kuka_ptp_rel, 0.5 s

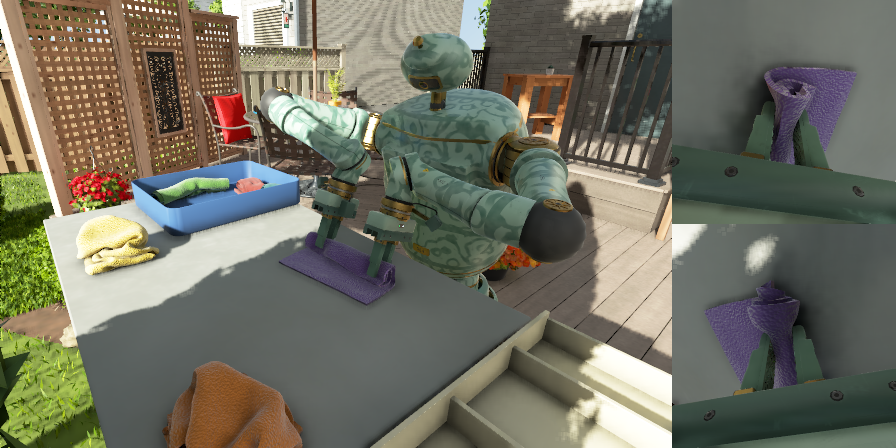R joints 128 20 -109 127 -131 90 166, 470 -52 826, 37 0 -93, -92 -12 -37, 19. L joints 102 37 -85 135 108 -120 50, 463 122 825, 35 1 -94, 94 8 35, 19. Torso joints 151. Base. Camera 975 620 1232, -58 -72 -39, -78 62 1

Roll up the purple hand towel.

R: PTP_REL {A1 0.00, A2 0.24, A3 0.07, A4 -0.10, A5 0.02, A6 -0.18, A7 -0.25}
R: GRIP(9.6)
L: PTP_REL {A1 -0.03, A2 0.21, A3 0.31, A4 -0.12, A5 0.02, A6 0.22, A7 -0.57}
L: GRIP(9.1)
